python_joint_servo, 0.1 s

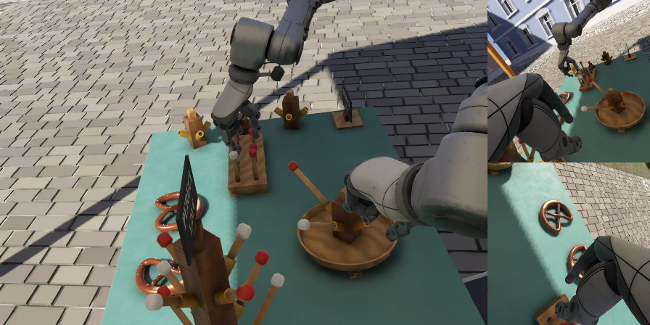R joints 63 63 -69 108 63 -73 48, 652 -284 200, -28 -17 -95, 93 18 -31, 18, tips 15 27 134, 16 75 136, 6 46 80, -11 43 71. L joints 64 76 -57 111 128 -50 -37, 579 206 322, -8 -29 -96, -27 93 -26, 12, tips 15 -31 134, 16 -71 136, 7 -47 80, -11 -44 71. Torso joints 723. Base. Camera 835 669 772, -15 -83 -54, -96 26 -13
right.servo_j([1.098, 1.097, -1.204, 1.885, 1.100, -1.276, 0.837])
right.gripper.move(0.018)
right.move_thumb(0.015, 0.027, 0.134)
right.move_index(0.016, 0.075, 0.136)
right.move_middle(0.006, 0.046, 0.080)
right.move_ring(-0.011, 0.043, 0.071)
left.servo_j([1.119, 1.334, -0.999, 1.939, 2.243, -0.869, -0.639])
left.gripper.move(0.012)
left.move_thumb(0.015, -0.031, 0.134)
left.move_index(0.016, -0.071, 0.136)
left.move_middle(0.007, -0.047, 0.080)
left.move_ring(-0.011, -0.044, 0.071)
torso.move(0.723)
base.move(0.000, 0.000, 0.000)

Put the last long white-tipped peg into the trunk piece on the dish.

right.servo_j([1.004, 1.221, -1.166, 1.917, 1.032, -1.139, 0.855])
right.move_thumb(0.014, 0.027, 0.134)
right.move_index(0.016, 0.074, 0.136)
right.move_middle(0.006, 0.047, 0.080)
left.servo_j([1.115, 1.332, -1.002, 1.939, 2.239, -0.865, -0.641])
left.move_index(0.016, -0.070, 0.136)
torso.move(0.726)
